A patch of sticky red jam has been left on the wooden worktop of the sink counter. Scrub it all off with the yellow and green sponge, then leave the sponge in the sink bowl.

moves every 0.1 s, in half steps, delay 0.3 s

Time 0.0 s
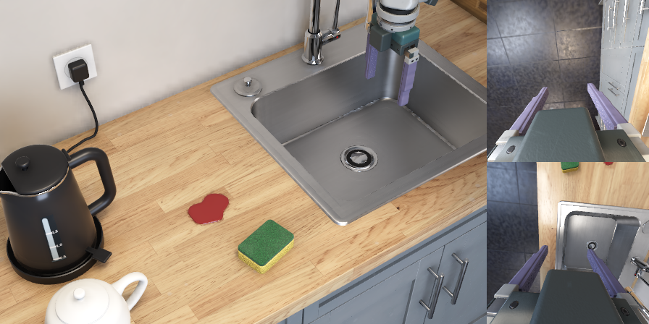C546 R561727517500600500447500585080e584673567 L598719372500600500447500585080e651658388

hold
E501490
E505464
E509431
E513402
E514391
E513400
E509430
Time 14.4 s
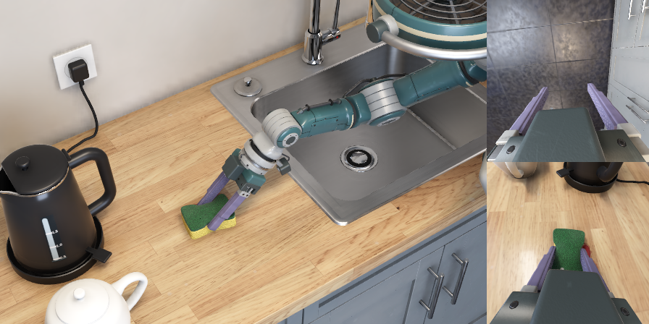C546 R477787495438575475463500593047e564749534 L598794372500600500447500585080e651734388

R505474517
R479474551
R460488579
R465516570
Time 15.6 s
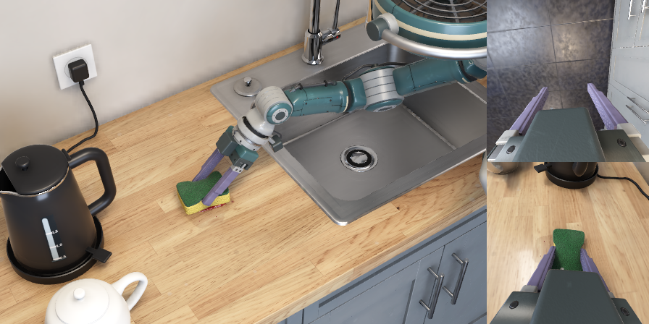C546 R474787510438575476463500593047e564747541 L598794373500600500447500585080e651734388

R485506511
R476506495501500497500
R479506481
R499506478
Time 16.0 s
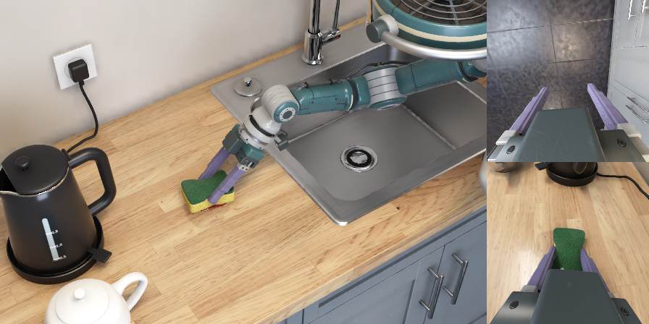C546 R476787512438574475463500593047e566748544 L598794372500600500447500585080e651734388

R522504486
R534506503
R527508517
R506508519
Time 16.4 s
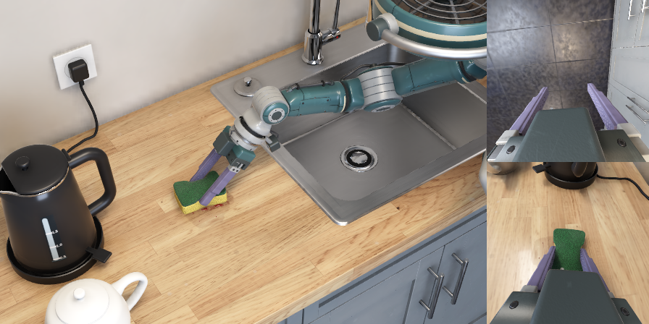C546 R473787510438575476463500593047e563746540 L598794373500600500447500585080e651734388

R483506512
R476506495
R479504481
R502506480
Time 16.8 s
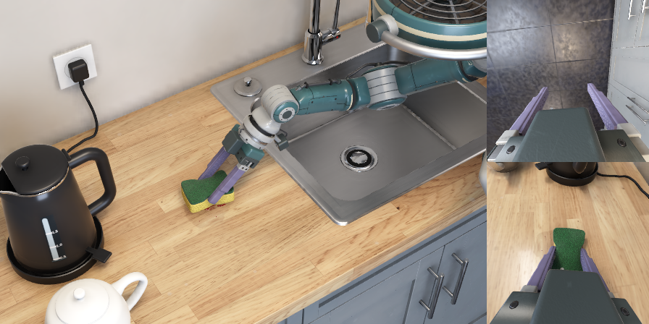C546 R476787512438575475463500593047e566748544 L598794372500600500447500585080e651734388

R522506486
R532506503
R531504515
R517488510
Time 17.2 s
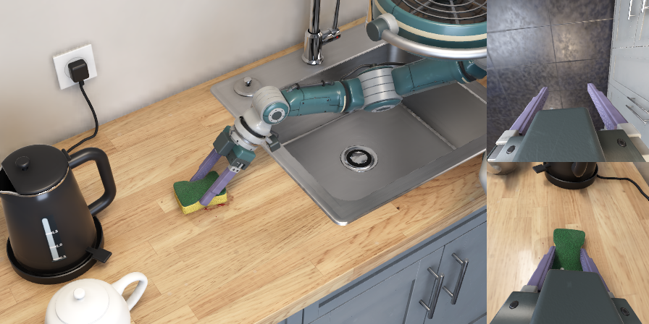C546 R473787510438575476463500593047e563746540 L598794373500600500447500585080e651734388

R500474491
R477476453
R463490425
R469514433
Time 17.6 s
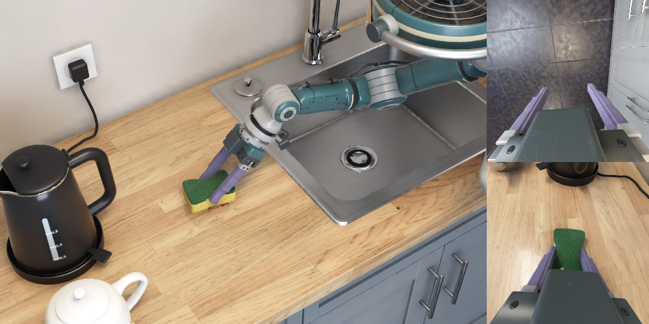C546 R478786511438575476463500593047e566748545 L598794372500600500447500585080e651734388

R484532463
R496528491
hold
R502508499
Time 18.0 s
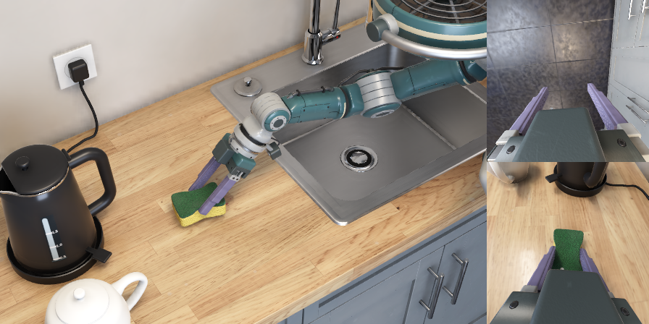C546 R472784500439575476463500593047e561744533 L598794372500600500447500585080e651734388

hold
hold
R497506497
R492506497
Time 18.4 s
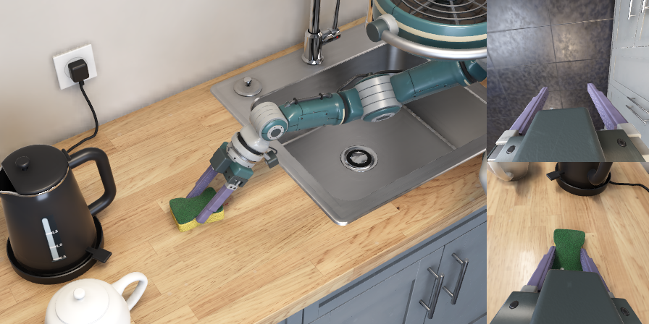C546 R471787499438575476463500593047e561744531 L598794372500600500447500585080e651734388

R495506504
R506506513
R518506512
R528506503
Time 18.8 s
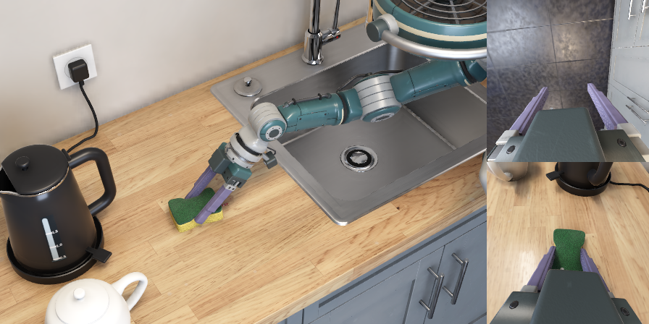C546 R470787498439575476463500593047e560743530 L598795373500600500447500585080e651734388

R518508490
R498508481
R478506485
R472506497
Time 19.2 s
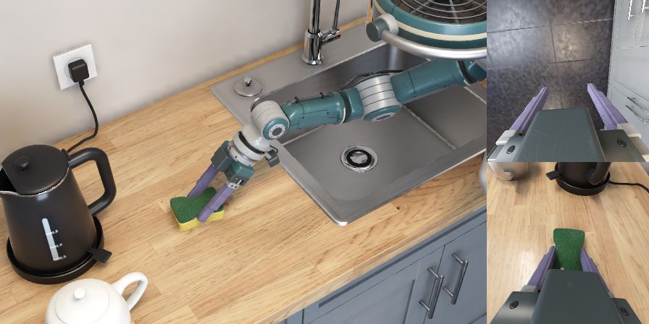C546 R472787499438575475463500593047e562746533 L598794372500600500447500585080e651734388

R488506512
R511504521
R530506518
R534508507
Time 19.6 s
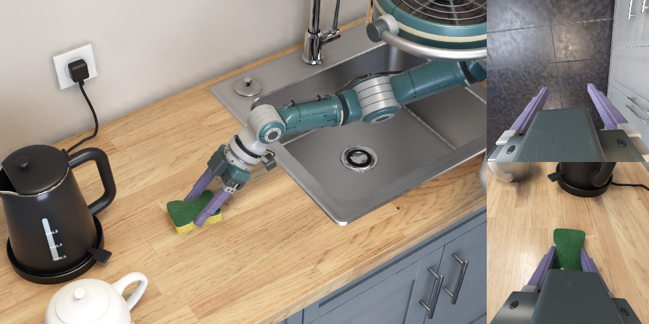C546 R469787497439575476463500593047e559742528 L598794372500600500447500585080e651734388

R518508490
R496506480
R479506483
R474506496
